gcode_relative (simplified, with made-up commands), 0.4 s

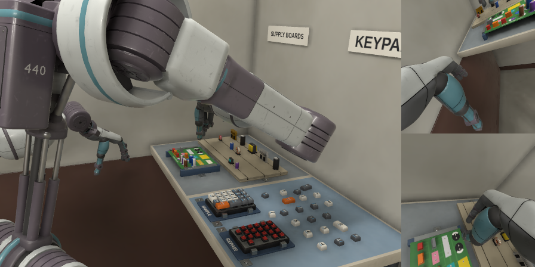R 679 94 90, -2 11 -99, 97 23 0, 10, tips 21 36 153, 23 80 155, 9 54 92. L 425 338 -14, 5 2 -100, -100 2 -5, 119, tips 21 14 152, 30 -130 154, 6 -130 154. Base. Camera -410 -621 528, 79 52 -32, 56 -83 2

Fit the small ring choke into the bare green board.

T1 G91 G1 X103.5 Y2.3 Z-5.1 A5.4 B1.2 C-35.1 S10.8
T1 M100 (middle) 0.2 0.6 1.6
